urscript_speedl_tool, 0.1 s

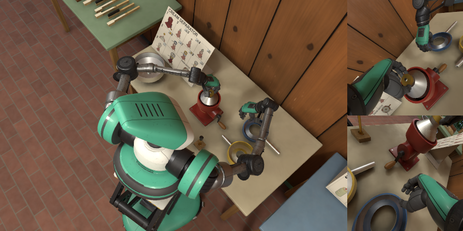R 427 1430 705, 13 98 -11, -80 17 57, 21, tips 15 29 124, 21 65 126, 4 65 125, -13 66 122, -28 68 109. L 208 1284 788, -1 100 0, -92 -1 -39, 29, tips 14 -27 124, 22 -71 125, 4 -71 125, -12 -66 122, -28 -68 109. Base. Camera 1502, 1 89 45, 100 -1 0

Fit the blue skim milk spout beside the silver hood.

speedl(in_tool([0.000, 0.000, 0.000, 0.00, 0.00, 0.00]), a=5) # right
rq_move(198) # right
set_thumb([0.000, 0.000, 0.000]) # right
set_index([0.000, 0.000, 0.000]) # right
set_middle([0.000, 0.000, 0.000]) # right
set_ring([0.000, 0.000, 0.000]) # right
set_little([0.000, 0.000, 0.000]) # right
speedl(in_tool([-0.004, -0.002, 0.000, -0.01, -0.01, 1.87]), a=5) # left
rq_move(216) # left
set_thumb([0.013, -0.001, 0.002]) # left
set_index([-0.005, -0.004, 0.009]) # left
set_middle([0.000, 0.000, 0.000]) # left
set_ring([0.000, 0.000, 0.000]) # left
set_little([0.000, 0.000, 0.000]) # left
set_base([0.000, 0.000, 0.00])
